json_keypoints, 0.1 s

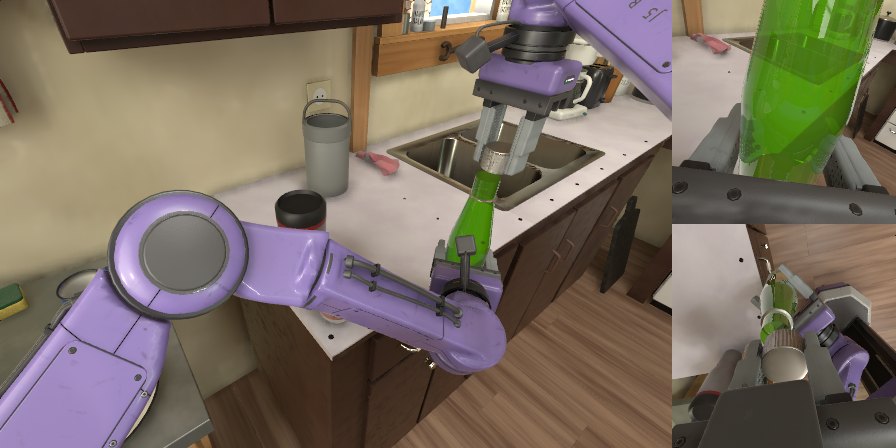R 583 -136 1225, 0 0 -100, -73 -69 0, 38. L 610 -136 1028, 97 -17 -17, -17 -99 0, 68. Camera 136 14 1423, 79 13 -60, 16 -99 0
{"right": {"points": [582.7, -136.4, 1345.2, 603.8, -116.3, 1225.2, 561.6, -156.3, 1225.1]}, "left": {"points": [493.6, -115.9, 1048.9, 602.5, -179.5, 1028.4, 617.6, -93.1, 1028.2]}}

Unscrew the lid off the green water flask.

{"right": {"points": [582.6, -137.3, 1345.6, 589.7, -130.4, 1225.6, 575.2, -144.1, 1225.7]}, "left": {"points": [536.6, -98.9, 1063.6, 646.4, -157.6, 1043.2, 659.8, -81.2, 1043.0]}}
